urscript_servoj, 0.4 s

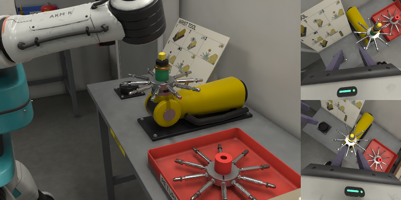R joints 99 29 -70 110 -95 96 56, 463 -52 348, 38 17 -91, 41 -91 0, 46. L joints 100 55 -78 112 -92 82 33, 509 189 324, 42 -21 -88, -44 -90 1, 66. Torso joints 364. Camera 118 -881 581, 37 82 -44, 91 -42 -3
servoj([1.7291, 0.5064, -1.2265, 1.9272, -1.6542, 1.6839, 0.9853]) # right
rq_move(163) # right
servoj([1.7442, 0.9573, -1.3676, 1.9605, -1.5990, 1.4332, 0.5698]) # left
rq_move(123) # left
set_torso([0.364])

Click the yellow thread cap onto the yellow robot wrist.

servoj([1.7409, 0.5221, -1.2088, 1.9605, -1.6207, 1.7062, 1.0072]) # right
servoj([1.7445, 0.9569, -1.3679, 1.9608, -1.5998, 1.4339, 0.5706]) # left
